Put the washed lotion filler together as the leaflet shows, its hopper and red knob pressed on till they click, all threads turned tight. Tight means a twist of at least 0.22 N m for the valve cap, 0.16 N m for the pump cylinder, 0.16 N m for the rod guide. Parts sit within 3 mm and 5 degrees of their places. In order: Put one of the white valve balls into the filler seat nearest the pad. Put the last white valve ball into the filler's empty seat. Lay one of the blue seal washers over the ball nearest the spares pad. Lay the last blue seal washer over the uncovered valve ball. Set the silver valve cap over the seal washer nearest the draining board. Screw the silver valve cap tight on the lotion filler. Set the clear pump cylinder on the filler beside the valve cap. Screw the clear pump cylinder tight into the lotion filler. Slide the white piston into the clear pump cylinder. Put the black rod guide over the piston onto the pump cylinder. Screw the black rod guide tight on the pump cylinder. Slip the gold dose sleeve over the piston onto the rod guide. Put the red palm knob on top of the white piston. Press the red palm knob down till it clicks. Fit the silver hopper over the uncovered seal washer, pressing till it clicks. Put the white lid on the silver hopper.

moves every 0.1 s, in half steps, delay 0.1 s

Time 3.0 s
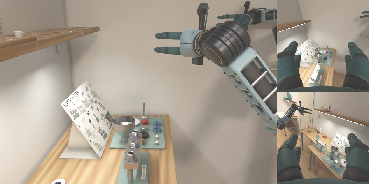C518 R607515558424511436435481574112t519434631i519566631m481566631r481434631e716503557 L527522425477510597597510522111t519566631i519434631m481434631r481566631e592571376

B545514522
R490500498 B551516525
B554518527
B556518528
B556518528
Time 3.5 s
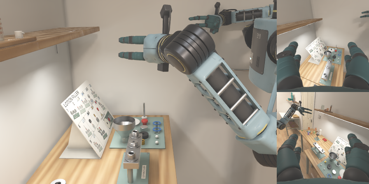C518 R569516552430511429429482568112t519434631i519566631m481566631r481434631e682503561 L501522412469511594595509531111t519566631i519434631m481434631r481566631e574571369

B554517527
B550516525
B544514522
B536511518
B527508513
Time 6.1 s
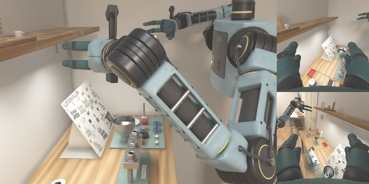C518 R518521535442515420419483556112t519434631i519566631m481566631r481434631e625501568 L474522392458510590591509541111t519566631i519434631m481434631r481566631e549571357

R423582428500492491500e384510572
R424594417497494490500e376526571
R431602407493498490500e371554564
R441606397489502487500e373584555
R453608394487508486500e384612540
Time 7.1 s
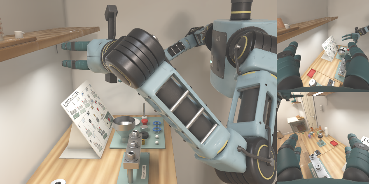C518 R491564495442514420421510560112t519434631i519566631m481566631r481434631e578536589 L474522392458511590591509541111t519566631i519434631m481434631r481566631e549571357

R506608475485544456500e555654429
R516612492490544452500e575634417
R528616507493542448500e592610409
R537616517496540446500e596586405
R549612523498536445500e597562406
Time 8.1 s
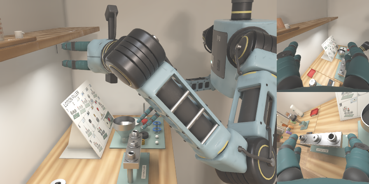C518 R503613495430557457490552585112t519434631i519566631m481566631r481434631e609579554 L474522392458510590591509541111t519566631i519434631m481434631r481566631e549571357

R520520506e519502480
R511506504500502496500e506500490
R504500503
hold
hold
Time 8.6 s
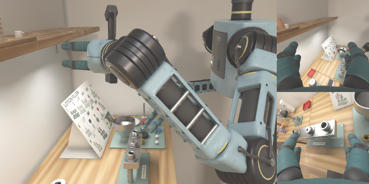C518 R507618497434563460499553585112t519434631i519566631m481566631r481434631e614579549 L474522392458510590591509541111t519566631i519434631m481434631r481566631e549571357

hold
hold
R503498501
R504498503
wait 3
R500492509506504504500t500512500i500488500m500488500r500512500
R501488520513508505500
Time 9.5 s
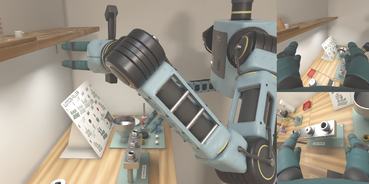C518 R507618497434563460499552585112t519435631i519565631m481565631r481435631e614579550 L474522392458510590591509541111t519566631i519434631m481434631r481566631e549571357

R512500548523512507500t500511500i500489500m500489500r500511500
R522522574529516508500t500511499i500490499m500490499r500510499
R528538595535518508500t500511500i500489500m500489500r500511500
R526546605536520505500t500511500i500489500m500489500r500511500e546474476
R524548609538520501500t500512500i500489500m500489500r500511500e536480474
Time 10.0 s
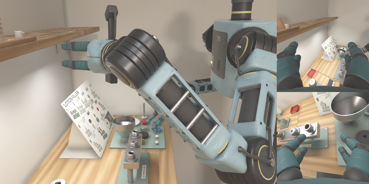C518 R511621511427566481506534594076t519455631i519547631m481547631r481453631e622576545 L474522392458510590591509541111t519566631i519434631m481434631r481566631e549571357

R523548607538520500500t500512500i500489500m500489500r500511500e529488468
R522550600536520496500t500512500i500489500m500489500r500511500
R519550586532518493500t500512500i500488500m500488500r500512500
R514548560528514493500t500505500i500488500m500488500r500512500
R508544534522512494500t500505500i500494500m500494500r500506500
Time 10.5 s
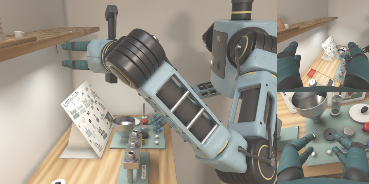C518 R515632534428569509520508598041t519473631i519531632m481531632r481469632e628573539 L474522392458510590591509541111t519566631i519434631m481434631r481566631e549571357

R504530513513508496500i500494500m500494500r500506500
Rt500509498i500487497m500488497r500512497
R504504503t500502499i500497499m500497499r500503499
Rt500499500
Ri500504501
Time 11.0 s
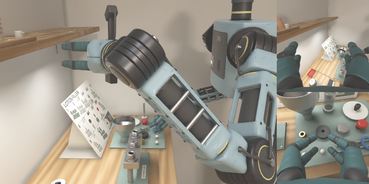C518 R516637537430569518524500597024t519479630i519520630m481520630r481480630e627576532 L474522392458510590591509541111t519566631i519434631m481434631r481566631e549571357

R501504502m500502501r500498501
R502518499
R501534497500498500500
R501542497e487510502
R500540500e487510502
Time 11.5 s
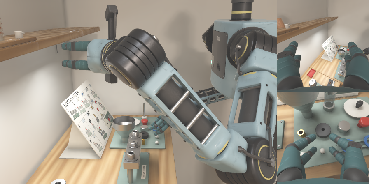C518 R516641537430569518524500597030t519477631i519523631m481523631r481477631e626577531 L474522392458510590591509541111t519566631i519434631m481434631r481566631e549571357

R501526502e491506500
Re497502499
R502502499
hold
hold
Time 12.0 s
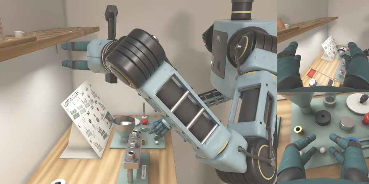C518 R515646537430569517524500597030t519477631i519523631m481523631r481477631e625578531 L474522392458510590591509541111t519566631i519434631m481434631r481566631e549571357

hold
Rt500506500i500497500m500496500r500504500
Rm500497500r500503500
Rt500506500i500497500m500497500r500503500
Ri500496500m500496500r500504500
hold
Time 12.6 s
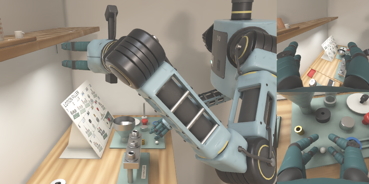C518 R515646537430569517524500597020t519484631i519520631m481520631r481480631e625578531 L474522392458510590591509541111t519566631i519434631m481434631r481566631e549571357

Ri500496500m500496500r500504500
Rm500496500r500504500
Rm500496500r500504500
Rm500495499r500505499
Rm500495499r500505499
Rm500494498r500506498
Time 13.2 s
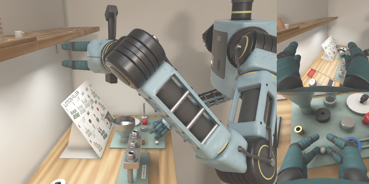C518 R515646537430569517524500597015t519484631i519516631m481514631r481486631e625578531 L474522392458510590591509541111t519566631i519434631m481434631r481566631e549571357

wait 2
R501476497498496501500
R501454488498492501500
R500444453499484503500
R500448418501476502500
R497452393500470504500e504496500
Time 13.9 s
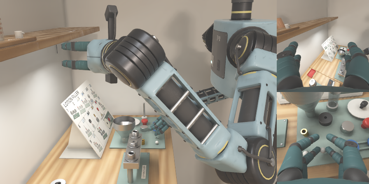C518 R515640533429569513519500598015t519484631i519516631m481514631r481486631e626576533 L474522392458510590591509541111t519566631i519434631m481434631r481566631e549571357

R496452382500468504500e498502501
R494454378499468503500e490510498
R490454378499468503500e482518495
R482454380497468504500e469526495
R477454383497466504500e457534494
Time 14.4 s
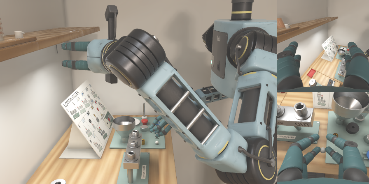C518 R514629506426568497495500600015t519484631i519516631m481514631r481486631e626577532 L474522392458510590591509541111t519566631i519434631m481434631r481566631e549571357

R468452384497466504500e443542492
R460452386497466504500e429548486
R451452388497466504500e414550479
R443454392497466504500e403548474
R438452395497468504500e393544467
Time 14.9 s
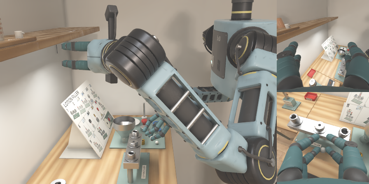C518 R506618479428566478471500596015t519484631i519516631m481514631r481486631e612587528 L474522392458510590591509541111t519566631i519434631m481434631r481566631e549571357

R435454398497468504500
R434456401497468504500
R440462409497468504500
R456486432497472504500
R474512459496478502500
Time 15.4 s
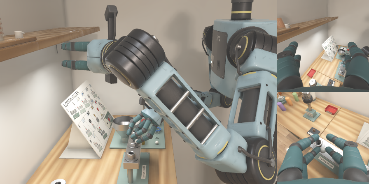C518 R491608456434564460448500586015t519484631i519516631m481514631r481486631e588594519 L474523392458510590591509541111t519566631i519434631m481434631r481566631e549571357

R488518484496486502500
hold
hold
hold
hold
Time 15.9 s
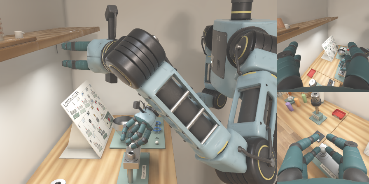C518 R487610450438562453440501580015t519484631i519516631m481514631r481486631e582595519 L474522392458510590591509541111t519566631i519434631m481434631r481566631e549571357

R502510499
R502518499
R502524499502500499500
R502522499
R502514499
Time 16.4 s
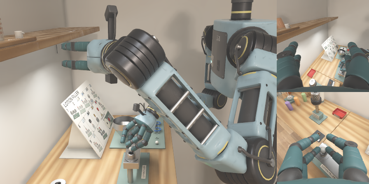C518 R487613450438563453440500580015t519484631i519516631m481514631r481486631e582595519 L474522392458510590591509541111t519566631i519434631m481434631r481566631e549571357

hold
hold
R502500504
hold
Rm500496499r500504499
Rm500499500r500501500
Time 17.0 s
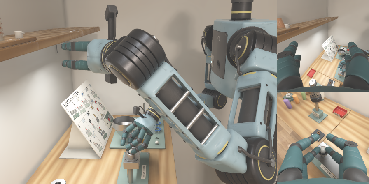C518 R487615449438563453440500580015t519484631i519516631m481514631r481486631e582595519 L474522392458510590591509541111t519566631i519434631m481434631r481566631e549571357

R503496501t500499500i500501500m500501500r500499500
Rt500496500i500504500m500503500r500497500
R504494503t500494500i500506500m500505500r500495500
R506482508500506500500t500494500i500506500m500508500r500492500
R516472519500512500500
R536486543502520499500e548498508
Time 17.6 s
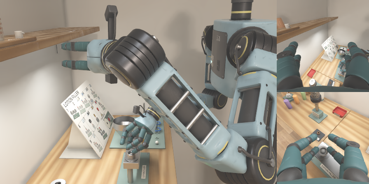C518 R487614450438563454440500580026t519479631i519521631m481519632r481481632e583595519 L474522392458510590591509541111t519566631i519434631m481434631r481566631e549571357

R557510568502526499500
R570526586501530497500i500501500
R575532595501532497500
R573534600501534497500
R567536603503534496500
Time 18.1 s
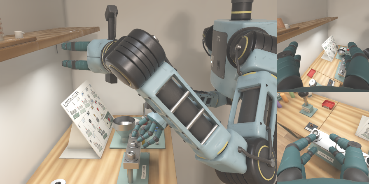C518 R499615465431564467457501590030t519477631i519523631m481523632r481477632e601592523 L474522392458510590591509541111t519566631i519434631m481434631r481566631e549571357

R557538608503536496500e591452523
R548538612503536496500e576452519
R537538618503536496500e562456514
R527536620503536496500e551462509
R519536622503534496500e536472505
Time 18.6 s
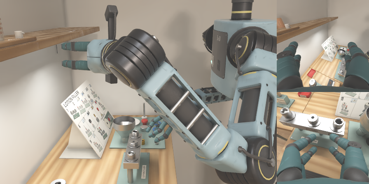C518 R511624489427567487483501599030t519477631i519523631m481523632r481477632e621582529 L474522392458510590591509541111t519566631i519434631m481434631r481566631e549571357

R512536621501534497500e526480503
R508538618501534497500e517488498
R506538608501532497500e509494491
R504542578501528497500e500502478
R504544545501522497500e495508467
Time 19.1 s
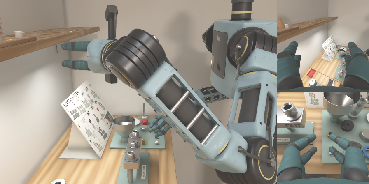C518 R514631514427568504506501600030t519477631i519523631m481523632r481477632e626577531 L474522392458510590591509541111t519566631i519434631m481434631r481566631e549571357

R502532519501514497500
R503516507
hold
hold
hold
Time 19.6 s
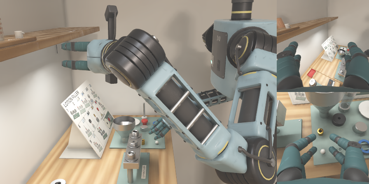C518 R514638522429570513519500598030t519477631i519523631m481523632r481477632e626578526 L474523392458510590591509541111t519566631i519434631m481434631r481566631e549571357

hold
R501518502
R500534500
R500542500
R502536499
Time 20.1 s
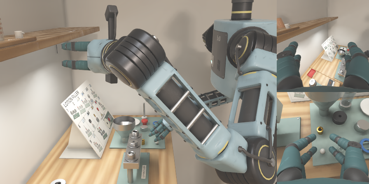C518 R514642522430570513519500598030t519477631i519523631m481523632r481477632e625579525 L474522392458510590591509541111t519566631i519434631m481434631r481566631e549571357

R503524501
hold
hold
hold
Rt500506500i500497500m500496500r500504500
hold
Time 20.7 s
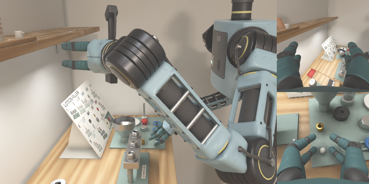C518 R514646522430570513519500598030t519477631i519523631m481523632r481477632e624580524 L474522392458510590591509541111t519566631i519434631m481434631r481566631e549571357

Rt500506500i500497500m500496500r500504500
Ri500496500m500496500r500504500
R503500501501498502500m500496500r500504500
Ri500496500m500495499r500505499
Ri500497500m500495499r500505499
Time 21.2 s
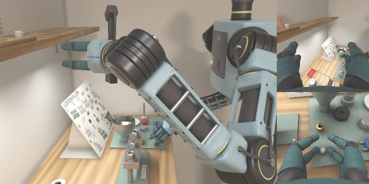C518 R514646522429569513518500598018t519484631i519518631m481517631r481483631e624580524 L474522392458510590591509541111t519566631i519434631m481434631r481566631e549571357

Rm500495499r500505499
R501500502m500496499r500504499
Rm500496499r500504499
Rm500496499
hold
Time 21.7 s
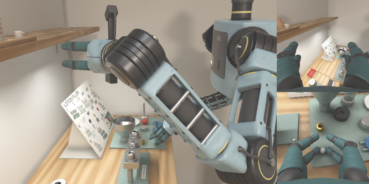C518 R514646522429569513518500598015t519484631i519516631m481514631r481486631e624580524 L474522392458510590591509541111t519566631i519434631m481434631r481566631e549571357

hold
R501478502
R500456500498496501500e509490529
R496428495498488501500e510486553
R489412487499480503500e502488568
R474406473502476504500e485498565
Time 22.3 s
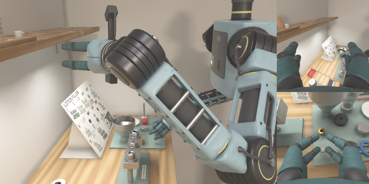C518 R514637521428569509513500599015t519484631i519516631m481514631r481486631e625578528 L474522392458510590591509541111t519566631i519434631m481434631r481566631e549571357

R461412457502474504500
R448420443500472504500
R441430433499472503500
R437434430499474503500
R437438430499474503500
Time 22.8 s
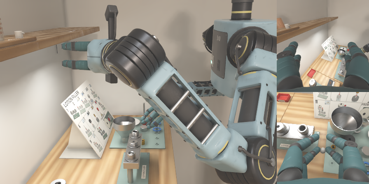C518 R503618509426567495493500600015t519484631i519516631m481514631r481486631e617582539 L474522392458510590591509541111t519566631i519434631m481434631r481566631e549571357

R441442433497476504500
R446452439497476504500e413532500
R461480457499478503500
R477508476499482503500
R491516491
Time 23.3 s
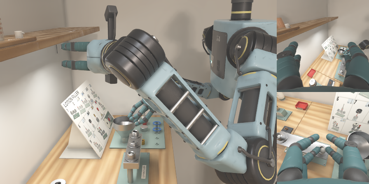C518 R491609495427566482475499597015t519484631i519516631m481514631r481486631e598591539 L474523392458510590591509541111t519566631i519434631m481434631r481566631e549571357

hold
hold
hold
hold
R500510500
R498518501
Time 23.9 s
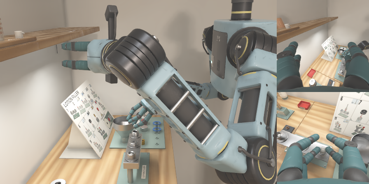C518 R490610494427566479472500596015t519484631i519516631m481514631r481486631e596591540 L474522392458510590591509541111t519566631i519434631m481434631r481566631e549571357

R498522501
R498520501
R501514502
hold
hold
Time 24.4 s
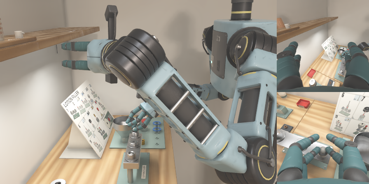C518 R489615494427566479472500596015t519484631i519516631m481514631r481486631e597591539 L474522392458510590591509541111t519566631i519434631m481434631r481566631e549571357

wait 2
Rt500493503i500507503m500504502r500496502
Rt500477505i500523505m500522505r500478505
Rt500461502i500540502m500541503r500459503
Rt500459497i500542497m500546498r500455498
Rt500472495i500531495r500467495
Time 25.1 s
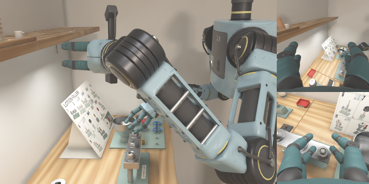C518 R489615494427566479472500596044t519469635i519529635m481525635r481474635e597591539 L474522392458510590591509541111t519566631i519434631m481434631r481566631e549571357

hold
Ri500507498
hold
R503496501499500498500t500506500i500495500m500496499r500505500
R505482506500500496500t500512500i500488500m500489499r500512500
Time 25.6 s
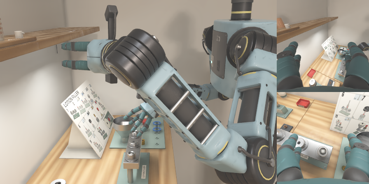C518 R489615494427566479472500596112t519434631i519566631m481565632r481435631e597591539 L474522392458510590591509541111t519566631i519434631m481434631r481566631e549571357

R508472516499502489500t500512500
R520486546499504480500t500511499i500490499m500489499r500510499
R533510573500506473500t500511499i500490499m500489499r500510499e505484542
R543528595502508468500t500512493i500489497m500488495r500511496e514476553
R548536604503510465500t500514486i500488490m500487488r500512489e518474551
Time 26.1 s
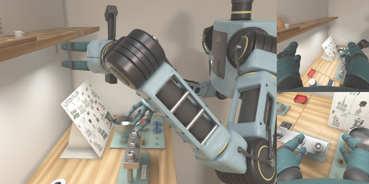C518 R491612499433571480474503596087t519450631i519552631m481552631r481448631e596590543 L474523392458510590591509541111t519566631i519434631m481434631r481566631e549571357

R550538607503512465500t500516483i500484485m500482483r500518483e518472547
R550540607503512465500t500513487i500485484m500485485r500515484
R550540607505512464500t500509491i500488487m500489489r500511488
R550540607505512464500t500503497i500492491m500496496r500507493
R550542607507512463500t500502498i500497496m500498497r500502497
